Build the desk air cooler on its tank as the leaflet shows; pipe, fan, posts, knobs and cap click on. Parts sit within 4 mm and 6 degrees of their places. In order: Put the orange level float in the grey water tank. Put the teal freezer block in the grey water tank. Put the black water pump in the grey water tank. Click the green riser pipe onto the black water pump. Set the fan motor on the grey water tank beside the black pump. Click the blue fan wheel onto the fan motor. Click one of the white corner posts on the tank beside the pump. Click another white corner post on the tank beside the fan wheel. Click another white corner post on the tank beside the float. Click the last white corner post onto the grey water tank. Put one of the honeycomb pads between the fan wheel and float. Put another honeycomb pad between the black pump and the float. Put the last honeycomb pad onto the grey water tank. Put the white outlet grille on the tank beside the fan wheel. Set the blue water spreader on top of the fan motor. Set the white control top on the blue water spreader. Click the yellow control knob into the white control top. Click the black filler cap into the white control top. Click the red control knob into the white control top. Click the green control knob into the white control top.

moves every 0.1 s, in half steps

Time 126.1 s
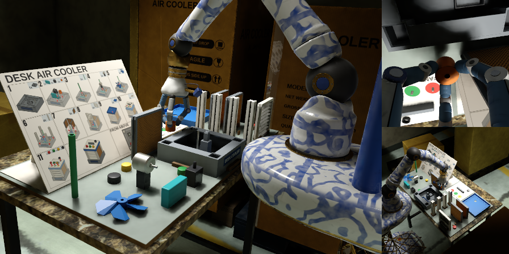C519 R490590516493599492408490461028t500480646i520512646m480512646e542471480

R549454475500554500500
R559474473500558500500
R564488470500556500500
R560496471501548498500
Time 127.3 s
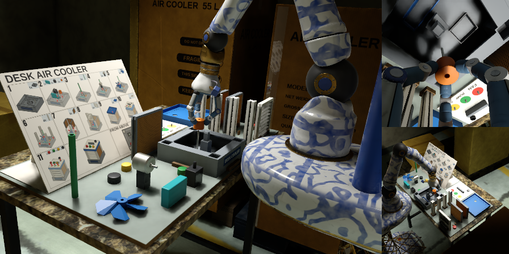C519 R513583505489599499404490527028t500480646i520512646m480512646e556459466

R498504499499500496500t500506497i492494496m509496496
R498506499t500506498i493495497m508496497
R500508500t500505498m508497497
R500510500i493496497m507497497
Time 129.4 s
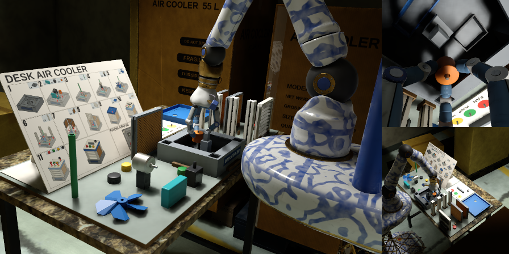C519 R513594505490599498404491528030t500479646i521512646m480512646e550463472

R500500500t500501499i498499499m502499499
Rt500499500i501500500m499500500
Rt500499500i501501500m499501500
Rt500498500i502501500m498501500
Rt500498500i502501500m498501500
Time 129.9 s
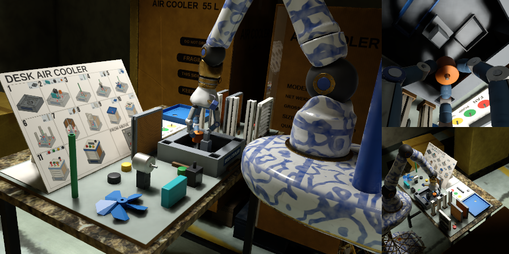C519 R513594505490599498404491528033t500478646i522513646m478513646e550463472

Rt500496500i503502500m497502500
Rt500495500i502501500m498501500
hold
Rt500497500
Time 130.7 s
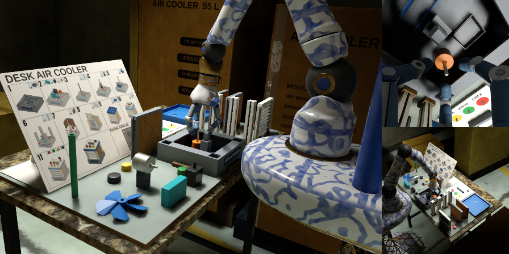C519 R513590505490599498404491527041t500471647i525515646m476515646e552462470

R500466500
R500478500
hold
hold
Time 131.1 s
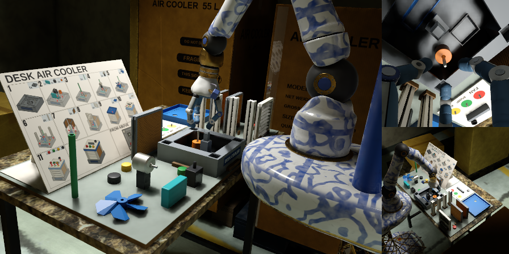C519 R513586505490599498404491527041t500471647i525515646m476515646e554460468

hold
R502488484501508496500t500495500i505503500m494503500
R503474469500516494500t500489500i510506500m490506500
R502472465500518494500t500485500i514508500m486508500
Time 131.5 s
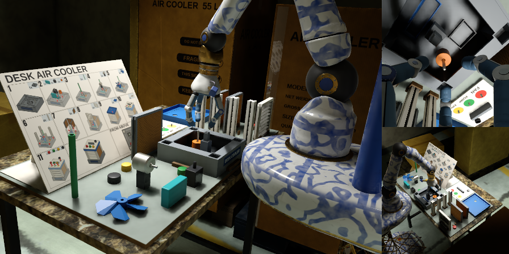C519 R513582501492600499406493535057t500463647i531518646m469518646e556458464

R501478473500516494500t500483500i515509500m485509500
R499488485t500483500i516509500m484509500
R500496494t500482500i516509500m484509500
Rt500485500i514508500m486508500
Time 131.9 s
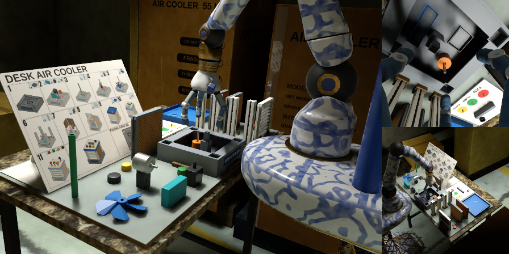C519 R513580498495600499408495540101t500441647i551529647m450529647e557457460

Rm491505500
hold
hold
hold
hold
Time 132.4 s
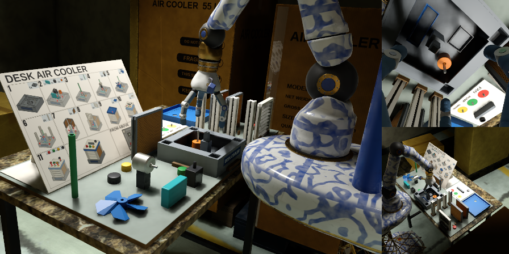C519 R513580498495600499408495539115t500434647i557533647m443533647e557457461

B499503500
B497508500
B494515500
B491521500
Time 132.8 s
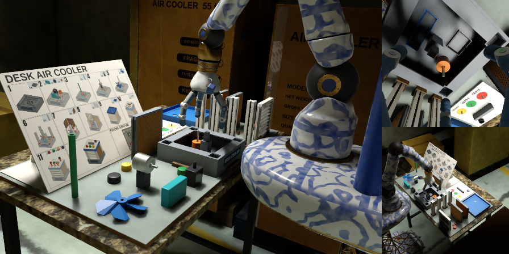C519 R513580495495600499408495539115t500434647i557533647m443533647e557457457

B489526500
B488530500
B487534499
B486537499
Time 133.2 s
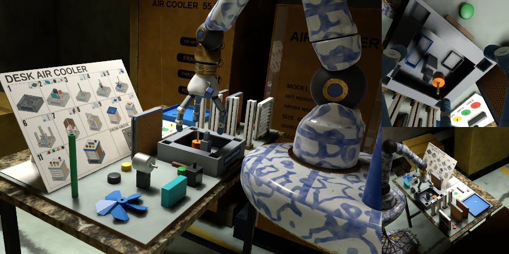C519 R511580481495600499408495540115t500434647i557533647m443533647e555457443

B484540500
B483542500
B483542500
B484542500
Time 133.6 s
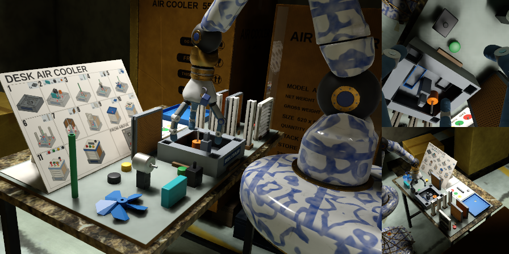C519 R508580462495600499408495540115t500434647i557533647m443533647e552457424

B484541500
B485539499
B486536499
B487533500
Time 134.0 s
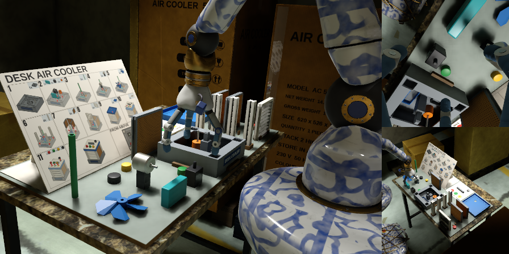C519 R505580444495600499408495540115t500434647i557533647m443533647e549457406

B489528500
B491523500
B493517500
B495511500
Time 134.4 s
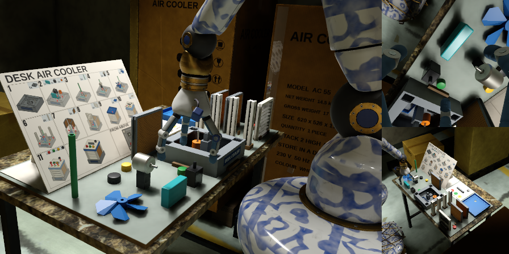C519 R503580433495600499408495540115t500434647i557533647m443533647e547457395

B498506500
hold
hold
hold
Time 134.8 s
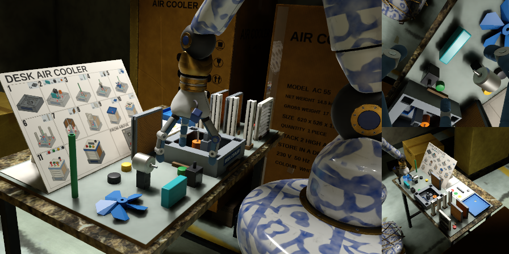C519 R503580431495600499408495540115t500434647i557533647m443533647e547457393

hold
hold
R501524479501512496500
R504548461501522492500
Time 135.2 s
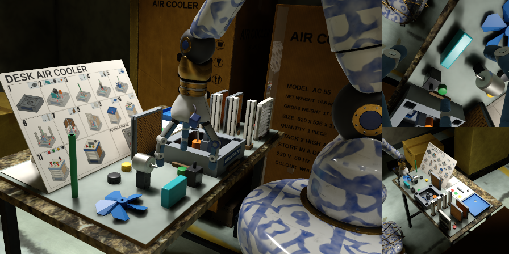C519 R503584428497600500411497545115t500434647i557533647m443533647e545457393

R501552462501518492500
R503542475499512496500
R502522488
R501506496500502500500
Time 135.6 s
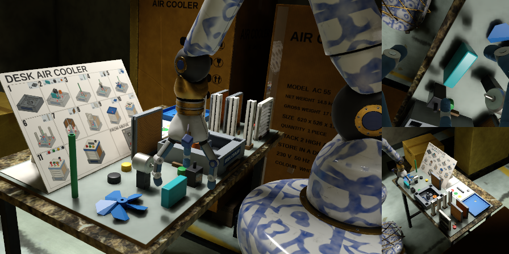C519 R503591424500600500415500552115t500434647i557533647m443533647e539460393

R501500498
hold
R500502500t500504500i498498500m502498500
R499516502500498500500t500509500i493496500m507496500
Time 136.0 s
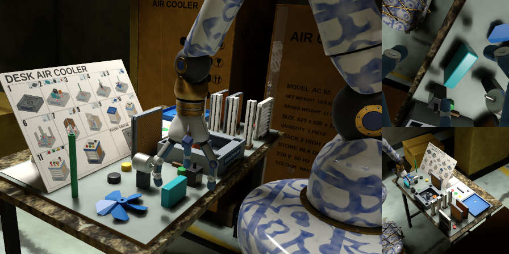C519 R503592424500600500415500552112t500437647i556532647m444532647e538460393

R499530502t500512500i489494500m510494500
R500530500500498500500i489494500m510494500
R500522500t500505500i495497500m504498500
Rt500503500i500499500
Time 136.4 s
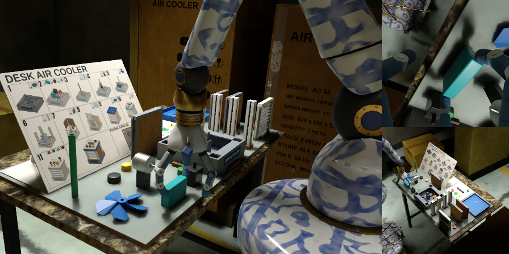C519 R503597424500600500414500551091t500447647i547527646m453527647e534463396

R500504500t500494500i496498500m504498500
Rt500497500i491496500m509495500
Rt500501500i488494499m511494499
Rm511495499
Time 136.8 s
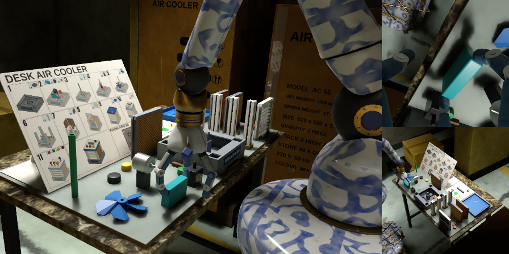C519 R503598424500600500414499551089t500446647i545524646m454524646e534463396

Rt500502500
hold
hold
R500472500
R501442503
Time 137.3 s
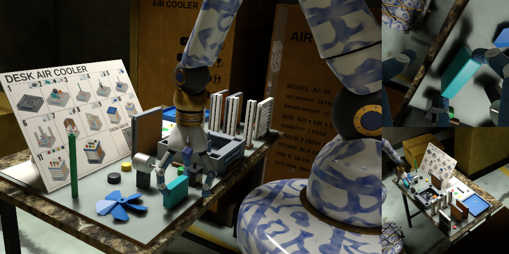C519 R503595424500600500414500551087t500447647i545522646m454523646e536462395

R505416510
R511408523
R525430554
R539460587
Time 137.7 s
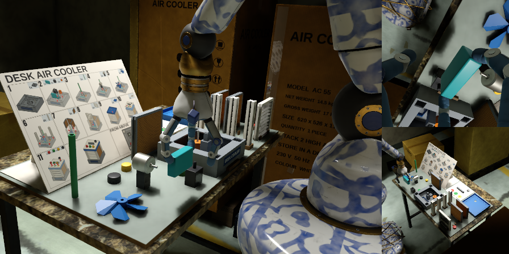C519 R506578430499600500414499551087t500447647i545522646m454523646e548456391

R545484604
R550496608
R550502608
R549502610502502501500
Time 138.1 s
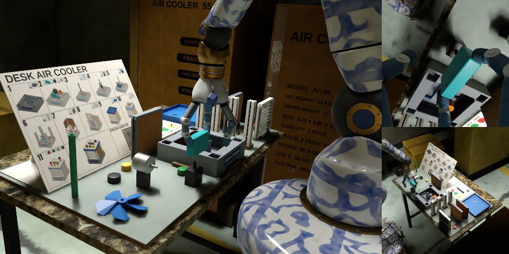C519 R515576450499600500414500551087t500447647i545522646m454523646e548458400

R549500610
R549502605
R544508595502500501500
R538520582
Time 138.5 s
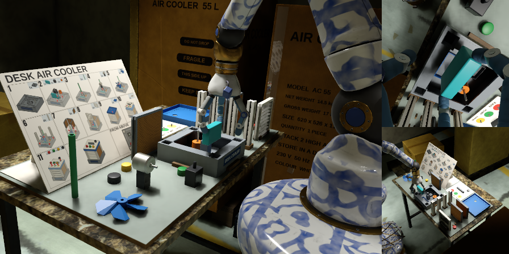C519 R526577473499600500414499551087t500447647i545522646m454523646e547464413

R526542556
R516562533
R505560515
R501546504
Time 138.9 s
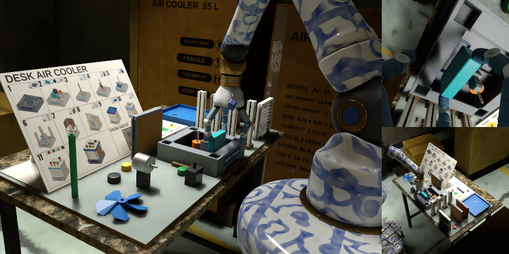C519 R532589484499600500414499551087t500447647i545522646m454523646e545471424

R501524498
hold
R498498499
hold
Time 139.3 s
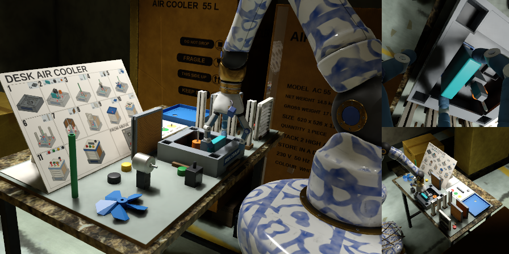C519 R532592484499600500414499551087t500447647i545522646m454523646e544473425

hold
hold
hold
R502502501499500502500
R502506501501500504500
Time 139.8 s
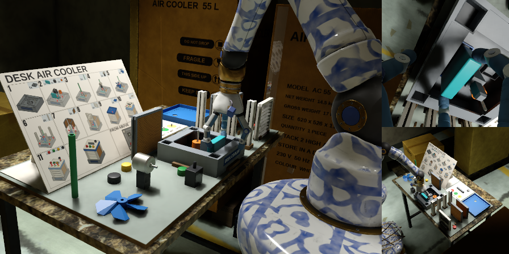C519 R532592484498600500414499551087t500447647i545522646m454523646e544473426

R502508501
R503510499
R501510498
R500510500
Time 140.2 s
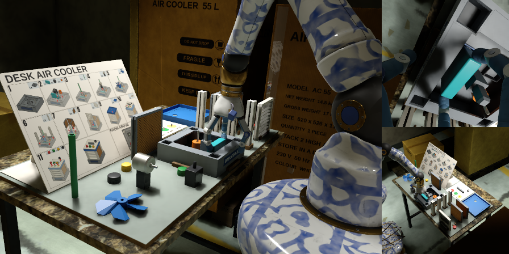C519 R532594484497600500414497551087t500447647i545522646m454523646e545473427

R500512500
R500512500
R500510500
R500508500
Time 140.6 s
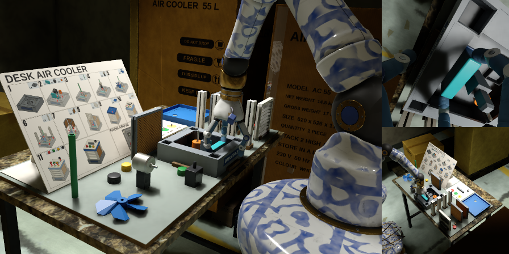C519 R532597484497600500414497551087t500447647i546522646m454523646e544475428

hold
R500500500
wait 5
Ri490498500m510498500
Rt500499500i493500500m507500500
Rt500495500i500504501m499504501
Rt500492500i507508501m493507501
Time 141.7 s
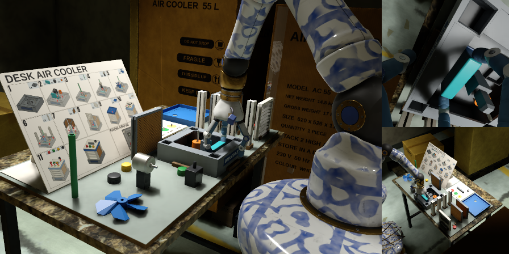C519 R532597484497600501414497551089t500445647i546523647m454524646e544475428

Rt500493500i508508500m492508500
R500500500i507506500
Ri503503499
Ri500501500
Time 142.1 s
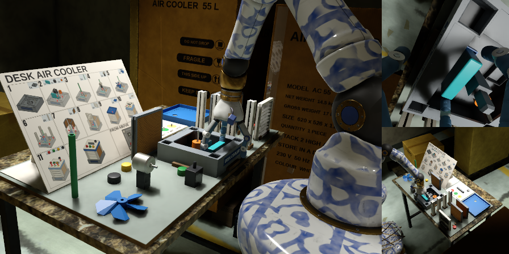C519 R532597484497600501414497551108t500439647i554531647m446531646e544475428

hold
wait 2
R500484500
R500470500
R501466498
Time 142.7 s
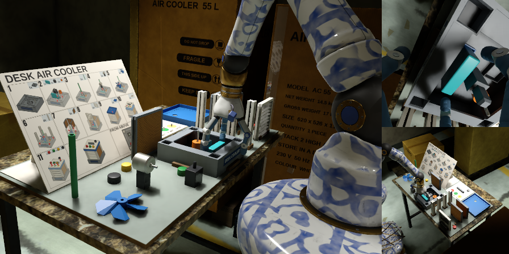C519 R532594484497600501414497551108t500439647i553531647m446531646e545473427

R500468500
R500480500
hold
hold
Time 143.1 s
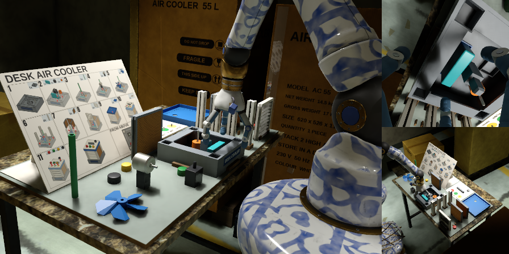C519 R532590484497600501414497551108t500439647i553531647m446531646e546471424

R496484494t500503500i499499500m503498501
R491468484t500509500i494496500m508495501
R481468465501500498500t500511500i491494500m511494500
R467480450t500509500i491494500m509495500
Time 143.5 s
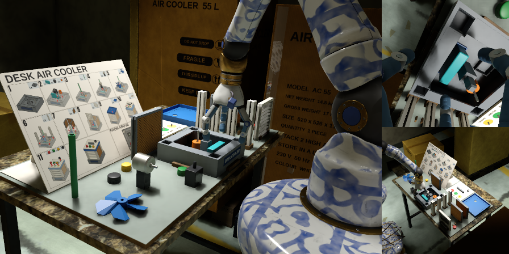C519 R530585482497600501414497551097t500445647i550529647m451528647e546468420

R459492438i490494500m510494500
R455500430499498497500t500503500i490494500m510494500
R454504428t500504500i490494500m510494500
R455508430t500509500i489494500m511494500
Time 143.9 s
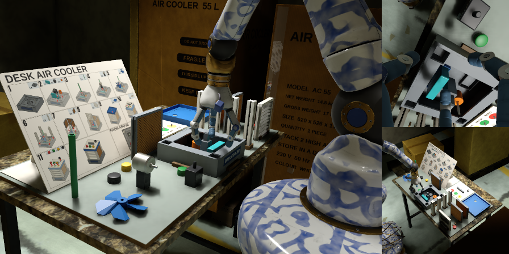C519 R520584466499600501414498551071t500452647i537521647m465521647e543464411

R459508436499500497500t500512500i489494500m511494500
R464508442t500512500i489494500m511494500
R468506452t500513500i490494500m505497500
R478506462t500513499i494497499m505497499
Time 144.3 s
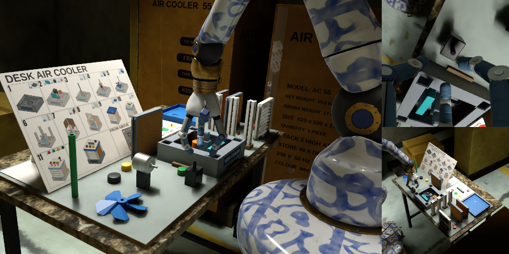C519 R512586453500600501414500551042t500468647i524514647m476514647e541463405

R486510476t500502499
R492514486t500504498i493496497m509494497
Rt500501500i500500501m500499500
R498502499t500504500i497498499m502499499
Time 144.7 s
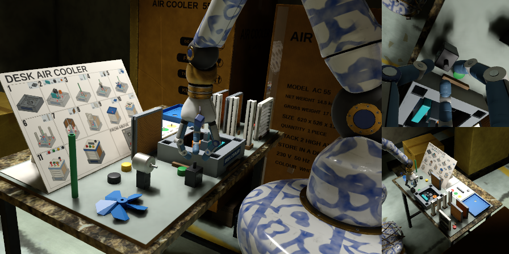C519 R510588449500600501414500551029t500474646i518511646m482510645e539463404

Rt500506499i494497498m505498498
Rt500500501i501500501m499501501
Rt500501500i499500500m500500501
R500510500t500500501i501501502m498501502
